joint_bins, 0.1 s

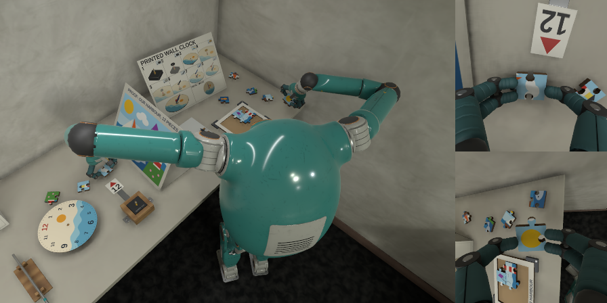R joints 67 72 -63 121 -127 71 32, 501 -249 105, 49 0 -87, -69 -60 -39, 37, tips 0 -27 130, 12 27 130, -12 27 130. L joints 70 110 -108 93 115 -43 -62, 265 627 19, 2 -2 -100, -69 73 -3, 38, tips 0 28 129, 12 -27 131, -12 -27 130. Torso joints 475. Base. Camera -486 329 1077, 58 -17 -80, -20 -98 7

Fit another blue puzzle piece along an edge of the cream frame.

128 128 128 128 128 128 128 45 128 128 128 128 128 128 128 128 128 130 132 131 130 126 123 129 46 128 128 128 128 128 128 128 129 128 128 128 128 128
